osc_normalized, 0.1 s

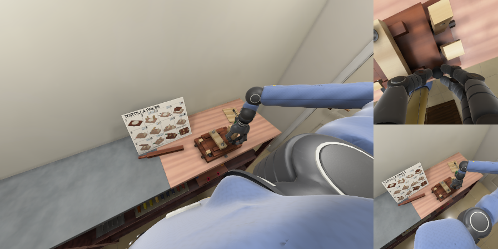R 375 -565 981, 0 0 -100, -51 -86 0, 18, tips 0 -19 177, 15 21 178, -15 21 179. Base. Head -30 49. Camera 120 -50 1703, 57 -32 -75, -50 -87 0

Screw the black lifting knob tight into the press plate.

[0.003, -0.006, 0.004, 0.001, 0.001, -0.285, 0.98, 0.000, 0.022, -0.006, 0.000, -0.015, -0.003, 0.000, -0.022, -0.001, 0.000, 0.000, 0.000, 0.000, 0.000]
